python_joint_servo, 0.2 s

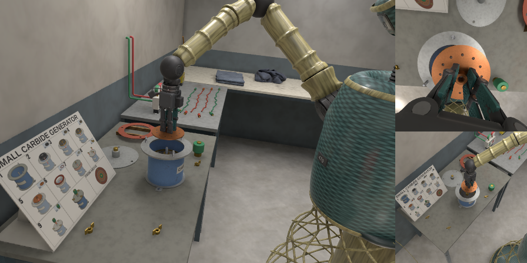R joints 142 30 27 107 -50 -56 65, 717 -226 219, 0 -1 -100, -42 -91 1, 20. Torso joints 567. Camera 698 770 660, -9 -91 -41, -99 5 10
arm.servo_j([2.480, 0.517, 0.475, 1.872, -0.867, -0.985, 1.130])
arm.gripper.move(0.020)
torso.move(0.567)

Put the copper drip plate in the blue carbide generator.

arm.servo_j([2.451, 0.488, 0.488, 1.872, -0.861, -0.954, 1.160])
arm.gripper.move(0.000)
